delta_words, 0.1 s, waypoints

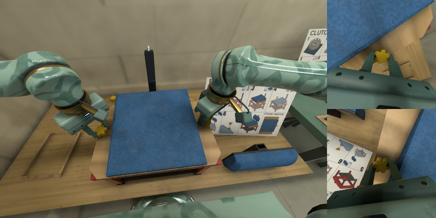R 152 341 222, 1 100 2, -81 1 -58, 36. L -216 338 181, 1 100 -1, -63 0 -78, 35. Base. Camera 567, 0 78 62, 100 0 0

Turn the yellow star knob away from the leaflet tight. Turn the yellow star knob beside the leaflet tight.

R left 2 near 3 cw 39 tipleft 1 close 9 L left 1 up 1 tipaway 1 cw 38 close 10 B500500500
